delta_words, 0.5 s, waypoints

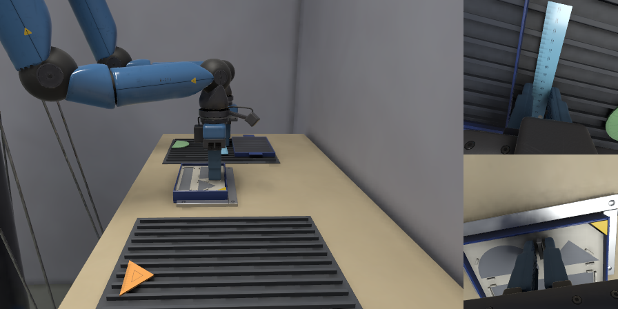R -37 283 795, 1 100 -1, 4 -1 -100, 14. L -29 297 1142, -1 100 0, -100 -1 -10, 23. Base. Camera 317, 0 29 96, 100 -1 0

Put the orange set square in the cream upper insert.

R left 14 up 29 near 55 cw 13 open 7 L left 12 up 47 near 51 tipleft 2 close 23 B500500500
